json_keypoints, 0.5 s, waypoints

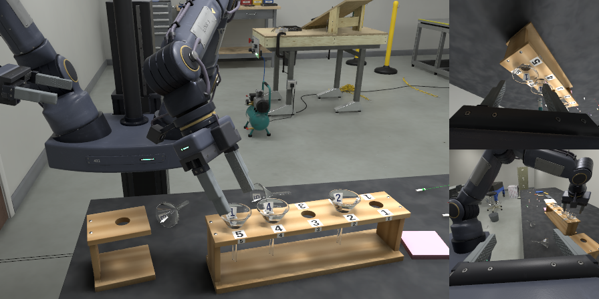R 380 -80 266, -3 97 -23, 100 4 2, 110. L 649 261 157, 28 42 -87, -83 55 0, 70. Camera 1222 210 485, -92 6 -40, 6 100 -1
{"right": {"points": [383.5, -196.5, 293.2, 314.8, -82.2, 264.1, 444.7, -77.4, 267.0]}, "left": {"points": [615.5, 211.2, 260.4, 611.0, 286.2, 156.5, 686.5, 236.4, 156.7]}}

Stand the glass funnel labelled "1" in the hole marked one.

{"right": {"points": [383.6, -196.1, 292.9, 314.9, -81.9, 263.7, 444.8, -77.0, 266.7]}, "left": {"points": [615.4, 211.2, 230.4, 611.0, 286.2, 126.5, 686.5, 236.4, 126.7]}}
